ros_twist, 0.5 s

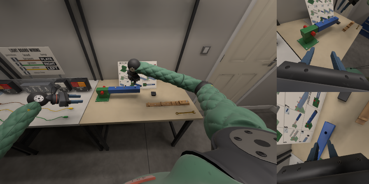R 773 -250 202, 36 -8 -93, -90 -28 -33, 28. L 751 182 181, 23 -82 -52, -96 -27 0, 55. Camera 141 -32 676, 69 -29 -66, -39 -92 0

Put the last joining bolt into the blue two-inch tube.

right_twist: {linear: {x: -0.124, y: -0.222, z: -0.023}, angular: {x: -0.58, y: -0.02, z: 1.23}}
right_gripper: {position: 0.028}
left_twist: {linear: {x: 0.000, y: -0.004, z: 0.001}, angular: {x: 0.01, y: 0.00, z: 0.00}}
left_gripper: {position: 0.055}
